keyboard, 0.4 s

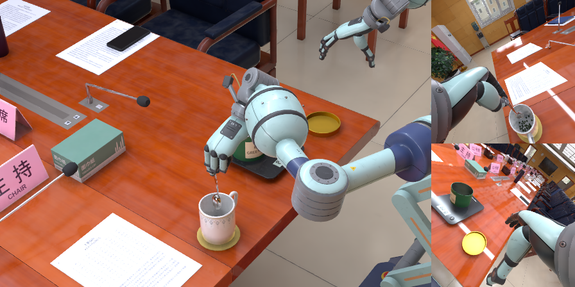R 309 1076 1661, 1 100 0, -92 1 40, 96, tips 15 -21 117, 21 115 119, 4 116 120, -13 115 117. L -49 1060 1210, -17 99 2, 59 8 80, 0, tips 16 -41 123, 17 -53 125, 7 -45 63, -10 -44 56. Camera 2041, -3 63 78, 100 5 0

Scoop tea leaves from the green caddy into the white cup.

L> a20 r29 s9 i11 l12
